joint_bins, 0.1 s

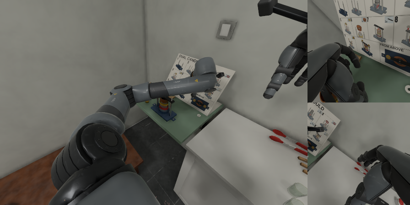R joints 113 42 -62 84 -99 98 -114, 501 68 394, 0 0 -100, 100 0 0, 96, tips 17 -13 122, 29 106 124, 6 107 125, -18 107 121. L joints 46 62 -37 102 41 -106 95, 620 362 155, 1 -3 -100, -47 -88 3, 18, tips 17 -23 107, 26 -70 109, 6 -44 75, -13 -40 66. Torso joints 627. Camera 105 66 543, 49 60 -63, 77 -64 0

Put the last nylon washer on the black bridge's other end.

128 128 128 128 128 128 128 255 128 128 128 128 128 128 128 128 128 128 128 128 131 117 120 118 121 129 135 49 128 128 128 128 128 128 128 128 128 128 128 128 128
